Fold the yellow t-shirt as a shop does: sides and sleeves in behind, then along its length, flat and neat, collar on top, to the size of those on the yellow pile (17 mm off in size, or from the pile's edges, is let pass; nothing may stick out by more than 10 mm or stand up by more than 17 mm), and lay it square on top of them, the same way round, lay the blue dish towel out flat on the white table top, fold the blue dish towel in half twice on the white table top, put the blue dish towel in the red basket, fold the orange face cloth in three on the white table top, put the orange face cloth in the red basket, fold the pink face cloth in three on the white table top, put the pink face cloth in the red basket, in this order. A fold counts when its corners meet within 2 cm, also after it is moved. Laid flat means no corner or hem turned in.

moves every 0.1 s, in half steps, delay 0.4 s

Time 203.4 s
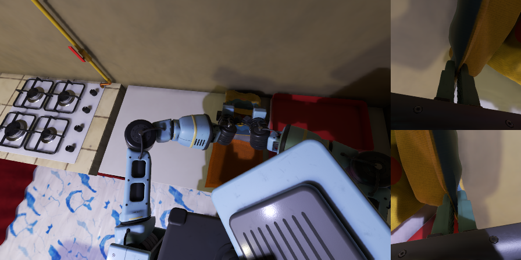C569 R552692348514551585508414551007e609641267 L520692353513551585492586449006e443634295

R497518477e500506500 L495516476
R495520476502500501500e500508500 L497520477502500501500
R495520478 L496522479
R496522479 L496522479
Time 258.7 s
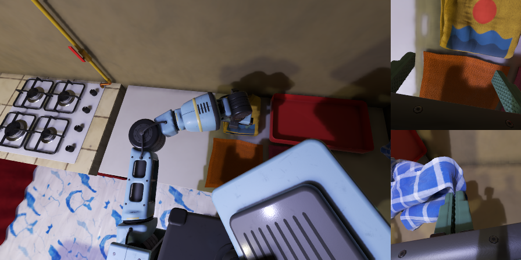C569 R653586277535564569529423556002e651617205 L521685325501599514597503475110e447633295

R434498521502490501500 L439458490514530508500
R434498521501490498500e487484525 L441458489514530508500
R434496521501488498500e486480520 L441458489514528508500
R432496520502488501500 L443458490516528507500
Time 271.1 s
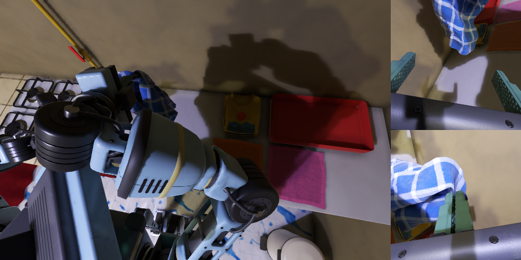C569 R455584312498558582499418558002e517597253 L402638304589528537514560421110e279635269

L517536510470498480500
L519536511469498482500
L519534511469498482500
L517534510469498482500
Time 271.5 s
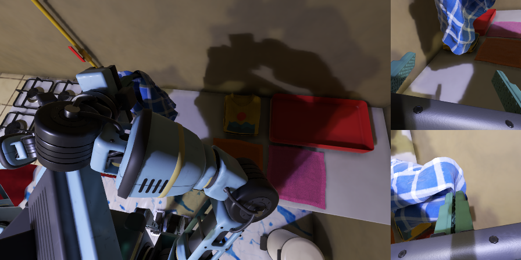C569 R455584312498558582499418558002e517597253 L407646307592524532521538410110e281641272

L514528508476498485500
L508520506483498490500
L503510503
L502502501
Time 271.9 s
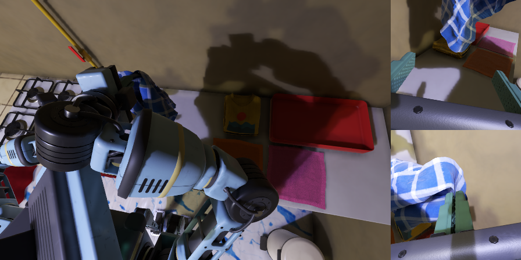C569 R455584312498558582499418558002e517597253 L411654309594517528526512404110e284650275

hold
L500500500500500500500
L500500500500502500460
L503492499501508498460
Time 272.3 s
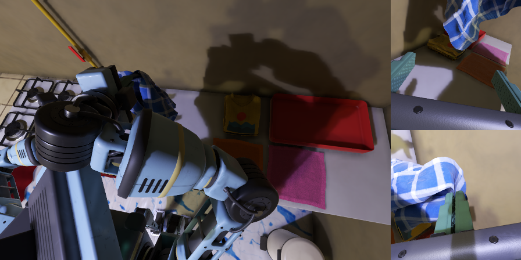C569 R455584312498558582499418558002e517597253 L412657310595514527528500404110e286656276

L507484499501514498460
L513482499500514496500e511412518
L517484497500512496500e518400519
L510488498501510498460e521396512
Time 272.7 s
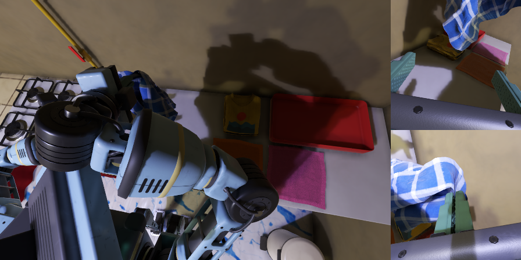C569 R455584312498558582499418558002e517597253 L412657310596514526526500404110e286656276

L494490504500508500460e518394499
L491490505500508500460e515418496
L498492504500508500471e520444500
L504490502500508500500
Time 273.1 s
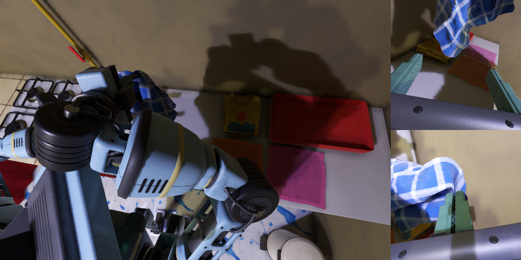C569 R455584312498558582499418558002e517597253 L415653309598511517517500401084e288639279

L504488500500512500500
L512476499501520498500
L522466495500530496500e545460518
L536464488500534496500e548478526
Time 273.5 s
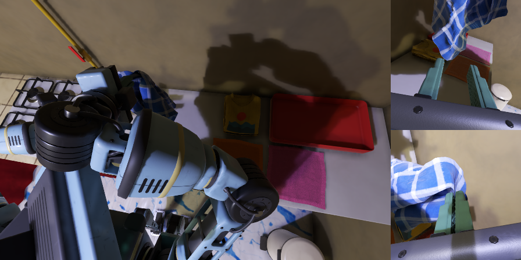C569 R455584312498558582499418558002e517597253 L414651310599510511511500401034e291621279

L547468484500534496500e551496534
L555472481500530496500e550506536
L558476478500524496500e550514536
L559478476499522497500e551510532
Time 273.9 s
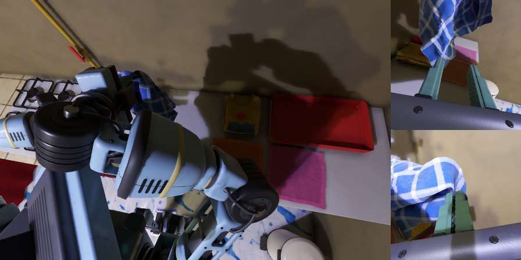C569 R455583312498558582499418558002e517597253 L418645309599508493493500400034e298612281

L556480479499520497500e556502527
L542484484499516497500e549492518
L529490489499510497500
L514496493
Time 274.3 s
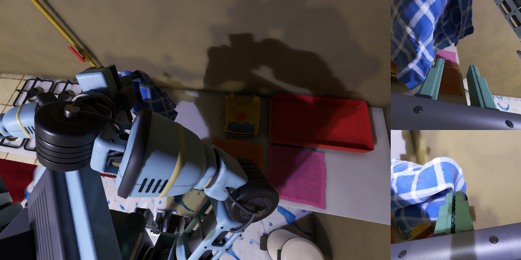C569 R455584312498558582499418558002e517597253 L430640305596505473472500404034e309612288

hold
hold
hold
hold
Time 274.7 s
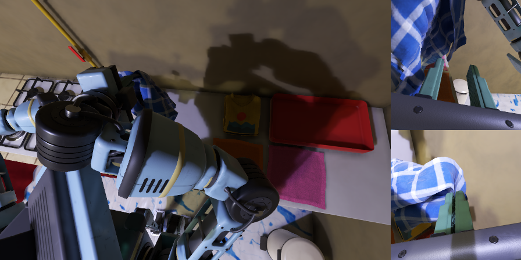C569 R455584312498558582499418558002e517597253 L438636302593504463463500407034e320611293

hold
hold
hold
hold
hold
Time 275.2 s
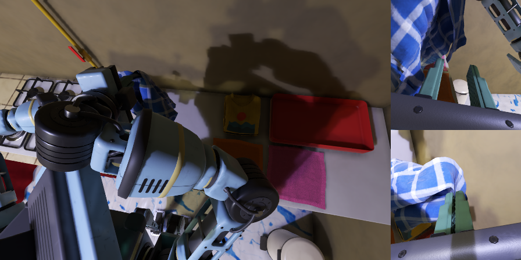C569 R455584312498558582499418558002e517597253 L438637302593504463463500407034e320612293

hold
L508500497
L518500495
L528500491
L534498489
L534498487
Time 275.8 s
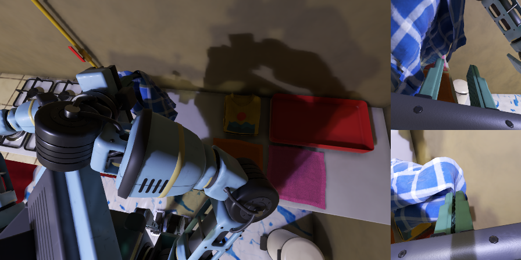C569 R455584312498558582499418558002e517597253 L438637302593504463463500407034e320612293

L534500489
L534500487
L534500489
L528500491
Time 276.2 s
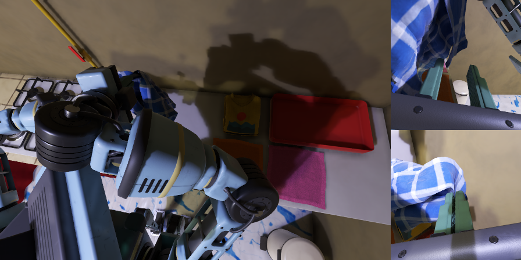C569 R455584312498558582499418558002e517597253 L443637300593504463463500407034e324612294

L520500494
hold
hold
hold
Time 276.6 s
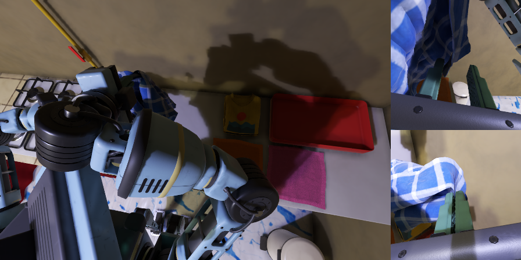C569 R455584312498558582499418558002e517597253 L451637297593504463463500407034e329613296

hold
L500500500500500500494
hold
hold
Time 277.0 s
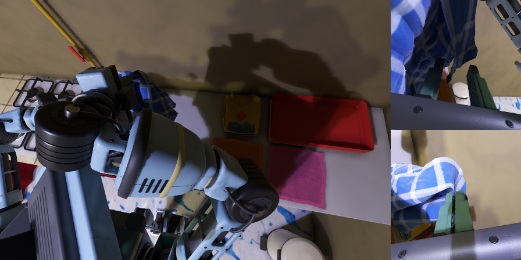C569 R455584312498558582499418558002e517597253 L453637296593504463463500407034e331613297

L500500500500500500494
hold
L500500500500500500494
hold
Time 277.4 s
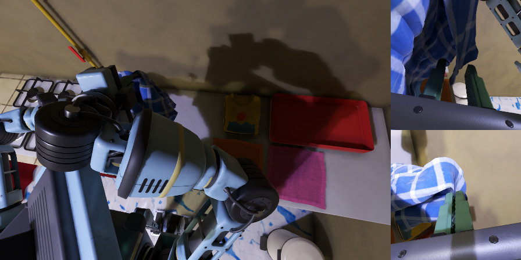C569 R455584312498558582499418558002e517597253 L453637296593504463463500407028e331613297

L500500500500500500494
hold
L500500500500500500497
hold
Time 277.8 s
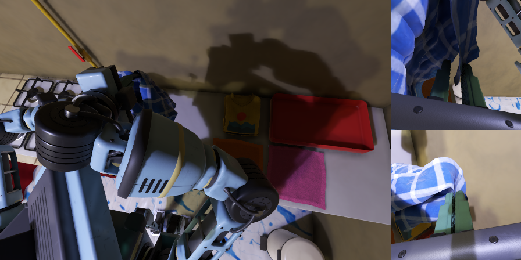C569 R455584312498558582499418558002e517597253 L453637296593504463463500407016e331613297

L500500500500500500497
hold
hold
L500500500500500500504
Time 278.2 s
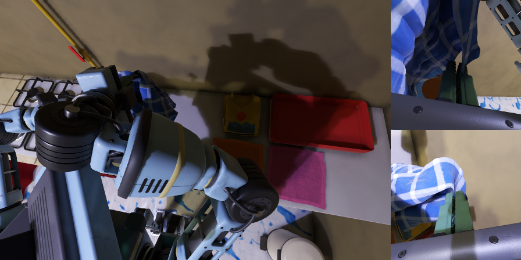C569 R455584312498558582499418558002e517597253 L453637296593504463463500407003e331613297

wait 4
L492502503500492500500
L483502508499484502500
L474502514501474503500
L468502518501468503500
L463504518500466504500
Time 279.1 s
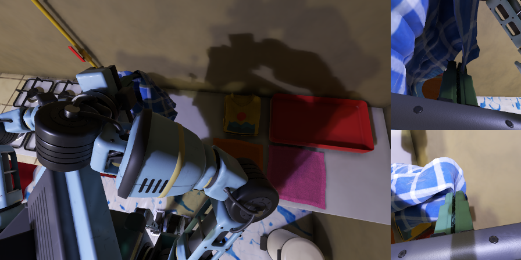C569 R455584312498558582499418558002e517597253 L453637296593504463463500407002e331613297

L463504518500464504500
L466504517502464505500
L466504517504466506500
L465502519505466509500e469584495
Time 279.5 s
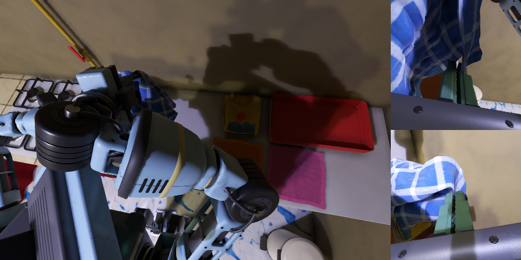C569 R455584312498558582499418558002e517597253 L448637299598505480480500402002e321617295

L465500524507466510500e476566494
L467496525508466510500
L470494524508468512500
L468492523509470515500
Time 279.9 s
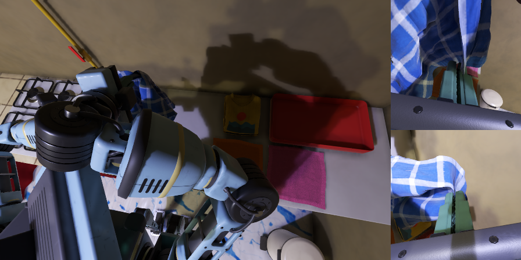C569 R455584312498558582499418558002e517597253 L441638303599509505505501400002e309632294

L467486520512472517500
L467482520515474520500
L468478518515478524500
L468474518516482527500
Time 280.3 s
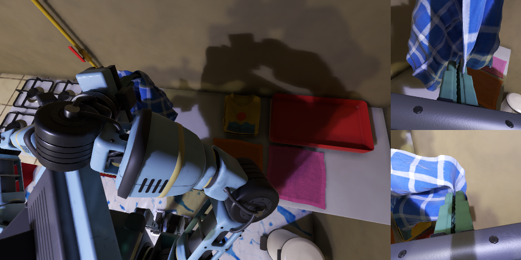C569 R455584312498558582499418558002e517597253 L433637308594516530529508405002e306641293

L467472516516484527500
L467470516516486527500
L467468516515488529500
L468466516515488531500
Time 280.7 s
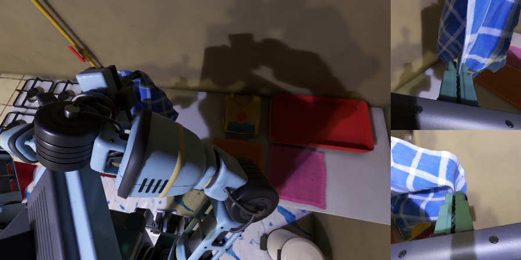C569 R455584312498558582499418558002e517597253 L426634312584525549544523413002e305633292

L469464515516490532500
L468462512516492532500e503446479
L468462512515492531500e504446477
L469458510512492532500
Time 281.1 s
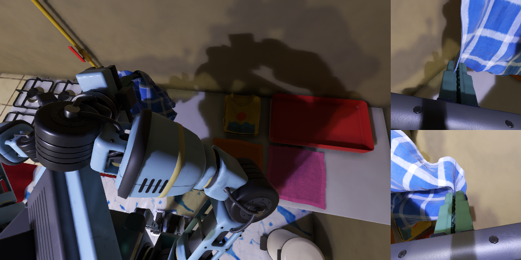C569 R455584312498558582499418558002e517597253 L419627315572534561546542422002e304621289

L469458510511492534500
L472454509509492533500e516466490
L472452509509494533500e525476498
L473450507507494534500e526484505
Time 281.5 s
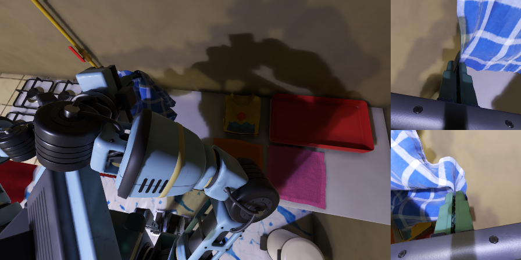C569 R455583312498558582499418558002e517597253 L412619318559541570539561431002e304610284

L472448505506496536500e531486510
L473448506506496536500e533484509
L473448506506496536500
L473448506504494535500
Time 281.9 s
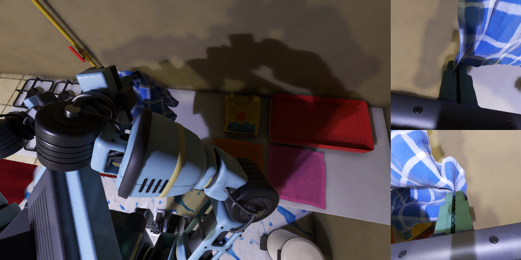C569 R455584312498558582499418558002e517597253 L406609320543549576525574438002e307602282

L474446504505494533500
L479456502503496528500
L486470502503498519500
L492486503
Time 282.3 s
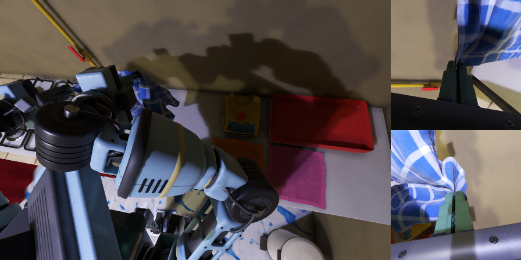C569 R455584312498558582499418558002e517597253 L400598321527555579507581441002e314598283

L497496501501500503500
hold
hold
hold
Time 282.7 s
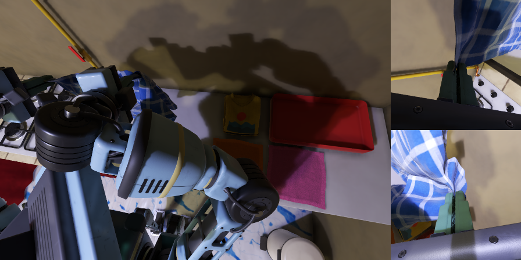C569 R455584312498558582499418558002e517597253 L395589322514558581492582443002e318591280

L500500500
hold
hold
hold
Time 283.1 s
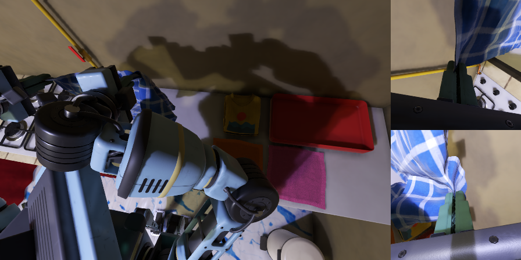C569 R455584312498558582499418558002e517597253 L395588322513557581491582443002e319591279

hold
hold
hold
hold
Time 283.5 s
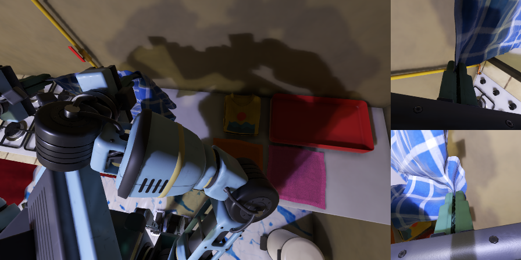C569 R455584312498558582499418558002e517597253 L395588322513557581491582443002e319591279

hold
hold
hold
hold
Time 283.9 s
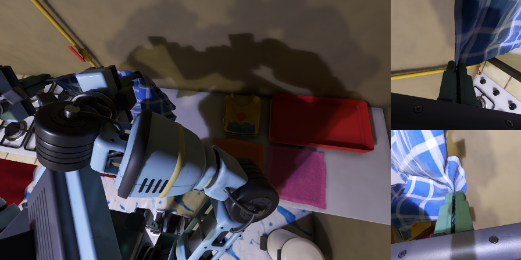C569 R455584312498558582499418558002e517597253 L395588322513557581491582443002e319591279

hold
L496500500
L490498502
L488498501
L490498502
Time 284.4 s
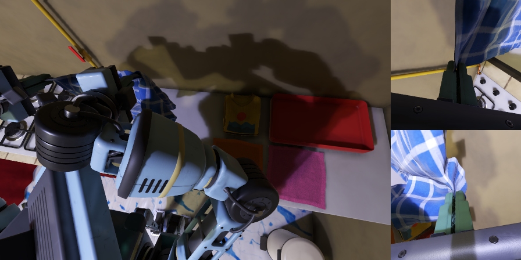C569 R455584312498558582499418558002e517597253 L395588322513557581491582443002e319591279

L490498502
L488498501
L488498501
L488498501
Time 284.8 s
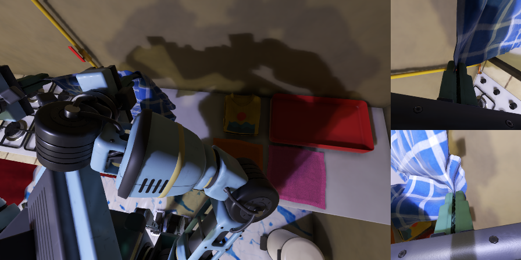C569 R455584312498558582499418558002e517597253 L393588322513557581491582443002e317591279

L490498502
L488498501
L488498503
L488498503
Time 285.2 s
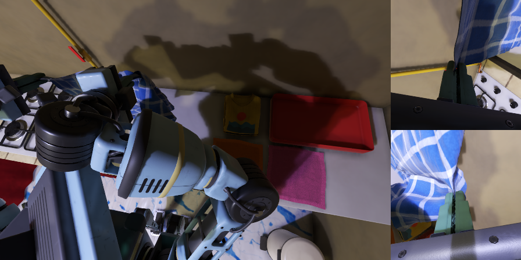C569 R455584312498558582499418558002e517597253 L391588322513557581491582443002e316592279

R500500500 L503500499
hold
hold
hold
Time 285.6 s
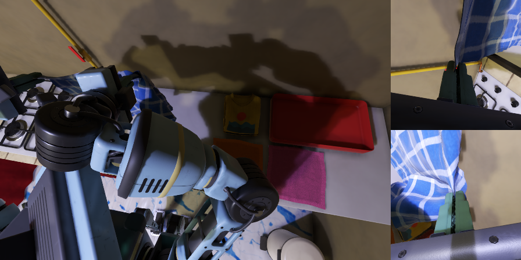C569 R455584312498558582498418558002e517597253 L389587323513557581491582443002e314593279

hold
hold
hold
hold
